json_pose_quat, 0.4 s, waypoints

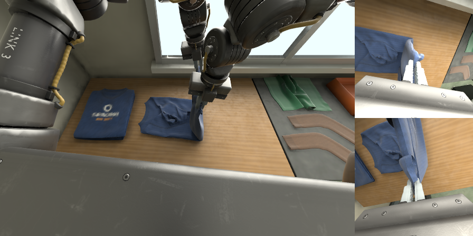R 376 -50 271, 0 10 -100, -1 -100 -10, 6. L 564 -45 275, 3 -24 -97, -2 -97 24, 7. Base. Head 6 60. Camera 116 6 619, 49 5 -87, 10 -99 0
{"right": {"position": [0.376, -0.050, 0.271], "rotation": [0.050, -0.999, 0.004, 0.001], "gripper": 0.006}, "left": {"position": [0.564, -0.045, 0.275], "rotation": [0.123, 0.992, -0.006, 0.016], "gripper": 0.007}, "base": [0.000, 0.000, 0.000], "head": [0.100, 1.051]}

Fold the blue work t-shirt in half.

{"right": {"position": [0.381, 0.001, 0.241], "rotation": [0.090, -0.996, 0.003, -0.008]}, "left": {"position": [0.568, 0.015, 0.245], "rotation": [0.125, 0.992, -0.005, 0.012]}, "base": [0.000, 0.000, 0.001], "head": [0.098, 1.051]}
